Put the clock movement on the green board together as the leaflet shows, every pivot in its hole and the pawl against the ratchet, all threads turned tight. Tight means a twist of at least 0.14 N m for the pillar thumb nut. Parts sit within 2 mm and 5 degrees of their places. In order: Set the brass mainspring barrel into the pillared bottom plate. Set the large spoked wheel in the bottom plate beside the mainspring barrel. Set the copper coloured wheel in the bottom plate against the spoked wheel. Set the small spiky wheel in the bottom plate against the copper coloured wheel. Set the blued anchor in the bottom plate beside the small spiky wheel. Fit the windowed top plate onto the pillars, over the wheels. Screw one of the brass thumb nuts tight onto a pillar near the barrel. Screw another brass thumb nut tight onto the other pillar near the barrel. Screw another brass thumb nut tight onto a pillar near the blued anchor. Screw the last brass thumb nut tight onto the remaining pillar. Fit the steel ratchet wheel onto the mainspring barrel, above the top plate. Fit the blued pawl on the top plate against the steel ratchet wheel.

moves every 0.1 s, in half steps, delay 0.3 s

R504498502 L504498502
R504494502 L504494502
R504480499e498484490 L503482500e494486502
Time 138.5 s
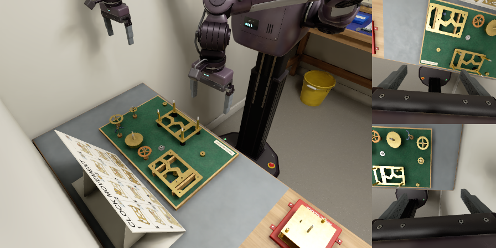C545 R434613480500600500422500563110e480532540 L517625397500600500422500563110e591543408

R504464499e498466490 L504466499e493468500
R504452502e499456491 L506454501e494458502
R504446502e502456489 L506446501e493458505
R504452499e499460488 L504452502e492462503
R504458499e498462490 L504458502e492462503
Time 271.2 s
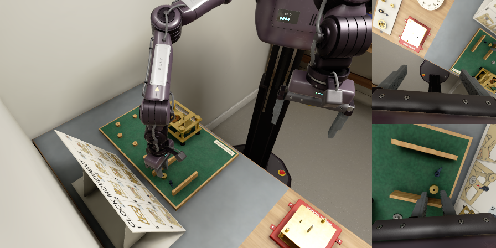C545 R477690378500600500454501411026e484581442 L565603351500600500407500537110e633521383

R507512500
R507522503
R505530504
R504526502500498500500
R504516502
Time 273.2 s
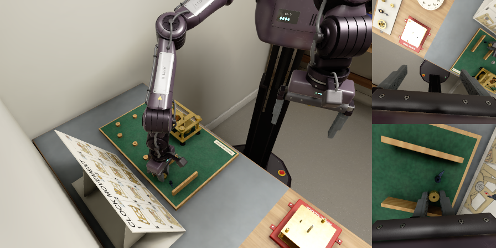C545 R477697378500600500455500411021e488586440 L565603351500600500407500537110e633521383

hold
R502486503
R502466503
R502444503
R503426505
R501418519500476500500
R499418537500434500500
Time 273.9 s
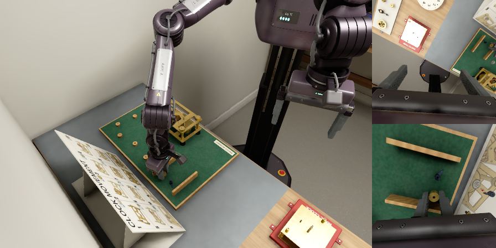C545 R477694378500600500455500411020e486584441 L565603351500600500407500537110e633521383

R494434558500406500500e463442548
R492456576503398500500
R490476587503396500500
R491490592500396500500
R489496593500396500500
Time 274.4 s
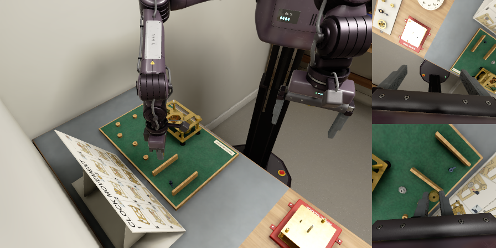C545 R476673387500600500507500400020e475570452 L565603351500600500407500537110e633521383

R489498593500396500500
R491498592502394499500
R491498592500394500500
R491498592500396500500
R489498593500396500500e506510589
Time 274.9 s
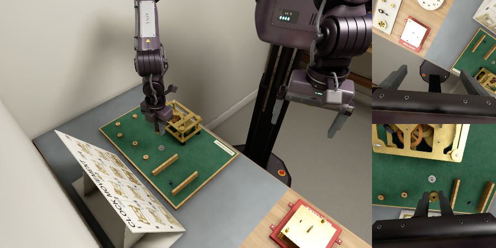C545 R473671410500600500583500444020e468563474 L565603351500600500407500537110e633521383

R490498587500394500500
R490498577501394502500
R493498561501396502500
R496498544502396499500
R498498526502418499500
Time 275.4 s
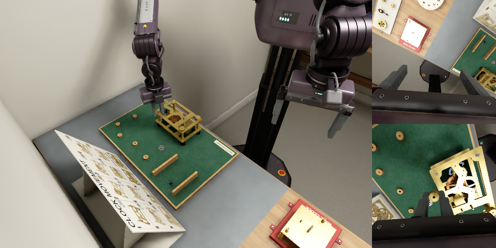C545 R469671437500600499587500549020e468564500 L565603351500600500407500537110e633522383

R501498509500462500500
hold
hold
R502498503
hold
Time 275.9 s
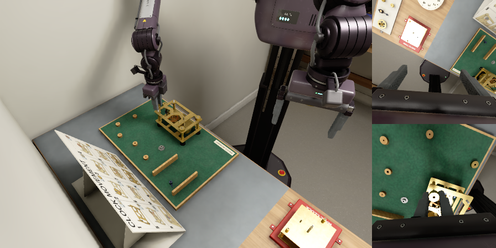C545 R468671445500600500538500593020e471565510 L565603351500600500407500537110e633522383

hold
R503498500
hold
hold
hold
R503502500501498502500
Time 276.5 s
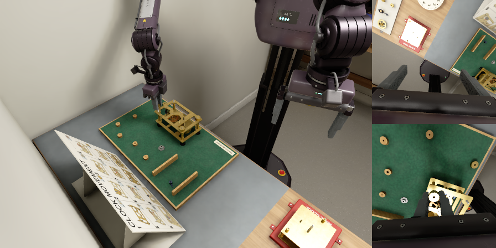C545 R468671446500600500538500593020e471565511 L565603351500600500407500537110e633522383

R501508502
R501510502
R503508500498500501500
R503508500
R504508502
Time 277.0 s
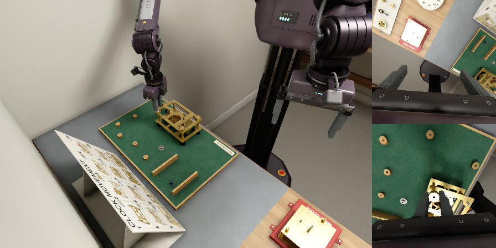C545 R467672446500600501537499593020e470565509 L565603351500600500407500537110e633522383

R503508500
R501510502
R502506503
R503498500
hold
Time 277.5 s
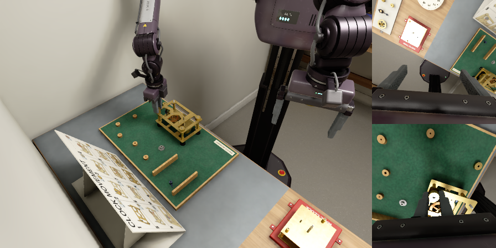C545 R467675445500600500537500593020e470565508 L565603351500600500407500537110e633522383

hold
hold
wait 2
R503498500500546500500
R503498500500592500500
R503498500498604501500
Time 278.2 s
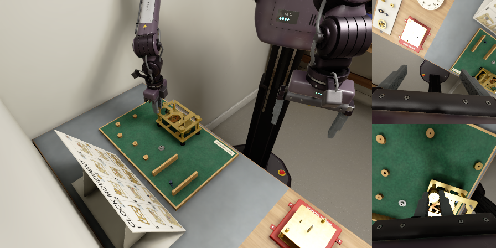C545 R467676445500600500537500593020e470565508 L565603351500600500407500537110e633522383

R503498500498606501500
R503498500500606500500
R503498500498606501500
R503498500498606501500
R503498500498606501500
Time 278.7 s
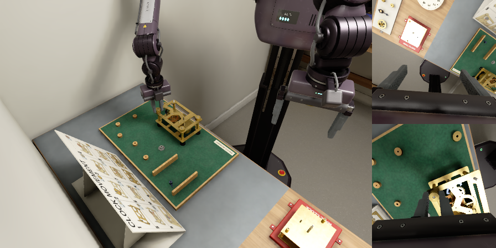C545 R467676445500600500594500533020e470565508 L565603351500600500407500537110e633522383

R503498500498606501500
R503498500500606500500
R503498500500608500500
R503498500498608501500
R503498500498606501500
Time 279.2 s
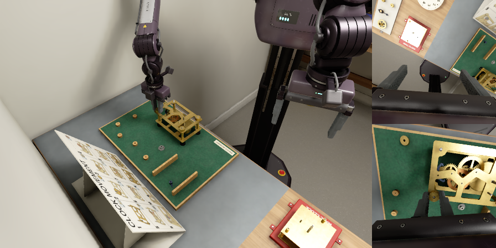C545 R467676445499600500583501445020e470566508 L565603351500600500407500537110e633522383

R503498500498606501500
R503496500498606501500
R503496500498606501500
R503496500497606500500
R503496500497606500500
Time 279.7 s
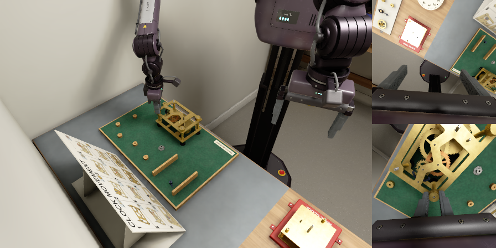C545 R467676445499600500486500401020e470566508 L565603351500600500407500537110e633522383

R503496500500606500500
R503496500500608500500
R503496500498608501500
R503496500498606501500
R503496500498606501500
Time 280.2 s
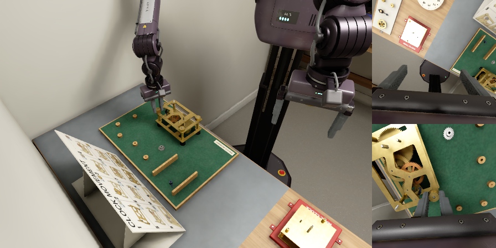C545 R467676445500600500408500461020e470566508 L565603351500600500407500537110e633522383

R503496500500606500500
R503496500500606500500
R503496500498606501500
R503496500498606501500
R503496500498600501500
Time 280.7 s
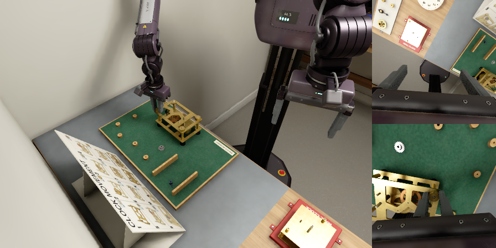C545 R467676445500600500413499550020e470566508 L565603351500600500407500537110e633522383

R503496500498562501500
R503496500500520500500
hold
hold
R503496500500500500510
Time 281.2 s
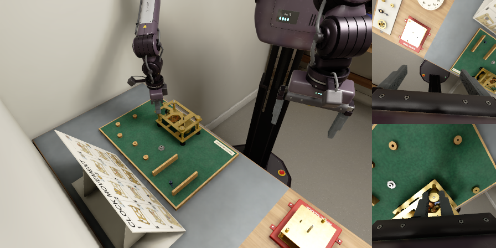C545 R467676445499600500484499599020e470566508 L565603351500600500407500537110e633522383

R503496500500500500506
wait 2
R502498503500476500500
R502500503500432500500
R502500503500402500500
R502498503500394500500
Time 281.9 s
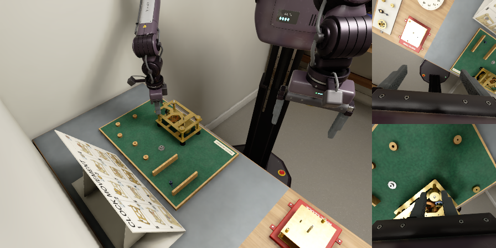C545 R467676445500600500484500599030e470566508 L565603351500600500407500537110e633522383

R504498502500394500500
R503498500500394500500
R503498500501394502500
R504498502501394502500
R503498500500394500500
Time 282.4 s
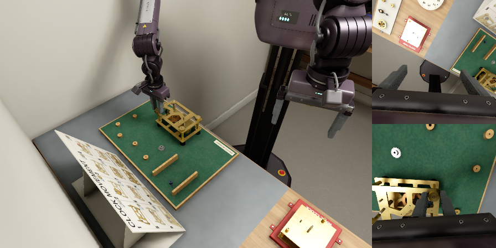C545 R467676445500600500415500552026e470566508 L565603351500600500407500537110e633522383

R501498502500394500500
R502498503501394502500
R504498502501394502500
R503498500500394500500
R503498500500392500500
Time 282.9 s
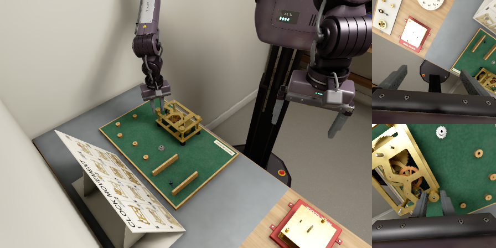C545 R467676445500600500411500455026e470566508 L565603351500600500407500537110e633522383

R501498502500392500500
R501498502500394500500
R503498500501394502500
R504498502501394502500
R504498502500394500500
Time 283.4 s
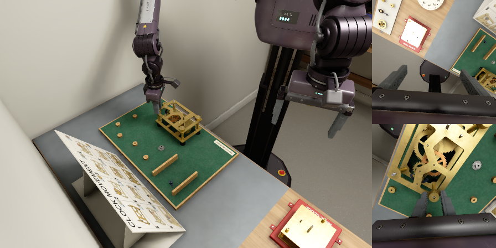C545 R468676445500600500494500400026e470566508 L565603351500600500407500537110e633522383

R501498502500394500500
R501496502500394500500
R503498500500394500500
R504498502500392500500
R503498500501394502500
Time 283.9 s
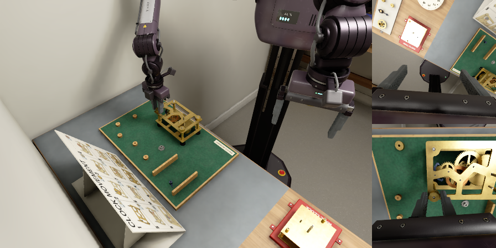C545 R467676445500600500582500442026e470566508 L565603351500600500407500537110e633522383

R503498500501394502500
R503498500500394500500
R502498503502394499500
R502498503500394500500
R503498500500418500500
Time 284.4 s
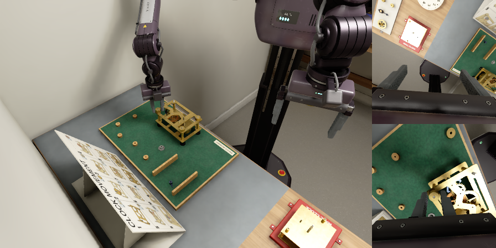C545 R467676445499600500592501540026e470566508 L565603351500600500407500537110e633522383

R503498500500460500500
hold
hold
R501498502500502500474
hold
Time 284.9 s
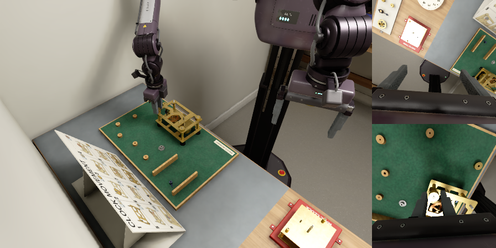C545 R468676445500600500536500593026e470566508 L565603351500600500407500537110e633522383

hold
hold
hold
hold
R504498502500508500500
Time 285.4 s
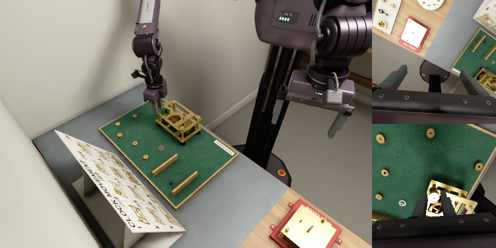C545 R467676445500600500537500593022e470566509 L565603351500600500407500537110e633522383

R504498502500546500500
R504498502500586500500
R504498502500602500500
R503498500500606500500
R503498500500608500500
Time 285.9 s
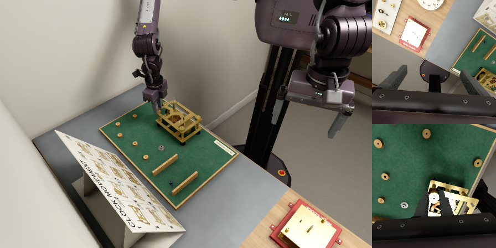C545 R467676445500600500551500586020e470566509 L565603351500600500407500537110e633522383

R503498500498606501500
R503498500498606501500
R503498500500608500500
R503498500500608500500
R503498500500606503500
